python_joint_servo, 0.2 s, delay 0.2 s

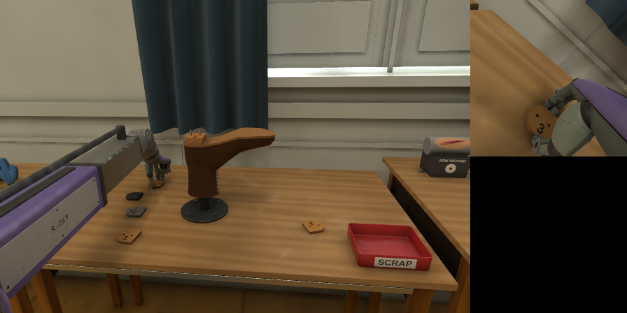R joints -7 88 221 -4 -51 6, 856 108 15, 0 0 -100, 100 4 0, 46, tips 16 17 122, 23 81 123, 6 76 123, -8 30 73, -16 31 63. Torso joints 483. Camera -115 -392 513, 91 19 -36, 19 -98 -2
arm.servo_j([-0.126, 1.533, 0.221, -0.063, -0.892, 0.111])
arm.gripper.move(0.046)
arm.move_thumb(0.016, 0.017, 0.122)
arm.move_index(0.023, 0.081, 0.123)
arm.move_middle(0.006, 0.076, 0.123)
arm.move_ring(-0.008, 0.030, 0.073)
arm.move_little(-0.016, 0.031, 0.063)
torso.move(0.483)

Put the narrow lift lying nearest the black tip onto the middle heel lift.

arm.servo_j([-0.122, 1.575, 0.218, -0.058, -0.935, 0.103])
arm.gripper.move(0.031)
arm.move_thumb(0.015, 0.028, 0.120)
arm.move_index(0.023, 0.080, 0.123)
arm.move_middle(0.006, 0.066, 0.121)
arm.move_ring(-0.008, 0.028, 0.067)
arm.move_little(-0.016, 0.030, 0.059)
